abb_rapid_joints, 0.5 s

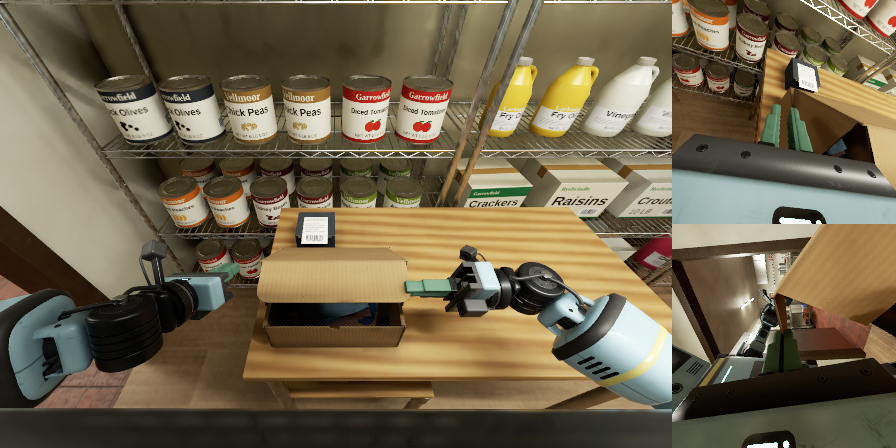R joints 25 53 -34 112 -39 52 -7, 349 -130 1048, 0 100 0, 16 0 -99, 2. L joints 67 68 -88 141 2 -60 95, 417 217 1010, 83 -22 -51, -13 -97 21, 12. Torso joints 511. Base. Head 0 44. Camera 104 0 1440, 72 0 -69, 0 -100 0
T_ROB_R: MoveAbsJ [25.1,53.2,-34.0,112.5,-38.7,52.2,-7.1], vmax, fine, tool0;
T_ROB_R: g_MoveTo 2.2;
T_ROB_L: MoveAbsJ [66.8,67.8,-87.6,140.9,2.2,-60.3,94.8], vmax, fine, tool0;
T_ROB_L: g_MoveTo 12.0;
Set_torso [510.8];
Set_base [0.0,0.0,0.0];
Set_head [0.1,44.0];

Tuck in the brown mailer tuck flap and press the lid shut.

T_ROB_R: MoveAbsJ [21.0,49.4,-30.5,109.8,-42.7,55.4,-25.6], vmax, fine, tool0;
T_ROB_R: g_MoveTo 0.0;
T_ROB_L: MoveAbsJ [78.3,66.7,-84.0,138.0,32.4,-56.6,83.4], vmax, fine, tool0;
T_ROB_L: g_MoveTo 9.0;
Set_base [-0.1,0.1,0.0];
